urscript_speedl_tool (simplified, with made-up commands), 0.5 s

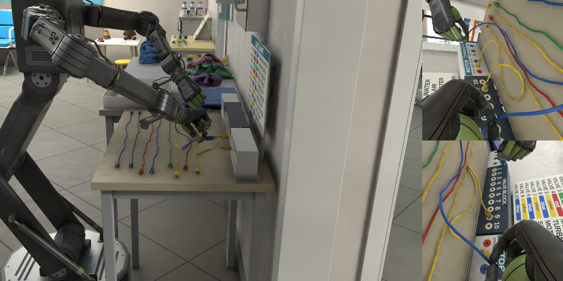R 1 513 1411, 64 77 -3, 24 -16 96, 0, tips 17 36 107, 19 54 108, 7 44 64, -10 43 56, -22 42 51. L -21 511 1710, 62 78 8, -12 0 99, 0, tips 17 -36 106, 19 -54 108, 7 -44 65, -10 -42 58, -21 -41 52. Base. Camera 597, 1 34 94, 100 -3 0

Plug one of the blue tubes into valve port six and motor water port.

right: speedl(in_tool([-0.051, 0.043, 0.038, -0.36, 0.23, -0.34]), a=5)
right: rq_move(255)
right: set_thumb([0.000, 0.000, 0.000])
right: set_index([0.000, 0.000, 0.000])
right: set_middle([0.000, 0.000, 0.000])
right: set_ring([0.000, 0.000, 0.000])
right: set_little([0.000, 0.000, 0.000])
left: speedl(in_tool([-0.069, -0.111, 0.043, 0.06, 0.16, 0.10]), a=5)
left: rq_move(255)
left: set_thumb([0.000, 0.000, 0.000])
left: set_index([0.000, 0.000, 0.000])
left: set_middle([0.000, 0.001, 0.003])
left: set_ring([0.000, 0.000, 0.000])
left: set_little([0.000, 0.000, 0.000])
set_base([0.000, 0.000, 0.000])
